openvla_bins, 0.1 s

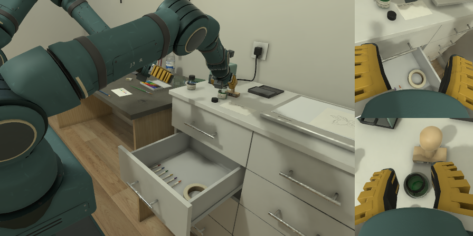R 198 -146 977, 30 29 91, 90 22 -37, 44. L -31 -150 845, 88 40 25, 13 30 -95, 73. Camera 692, 3 -90 -44

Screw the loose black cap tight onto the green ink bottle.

128 128 129 128 128 128 125 128 128 128 128 128 128 211
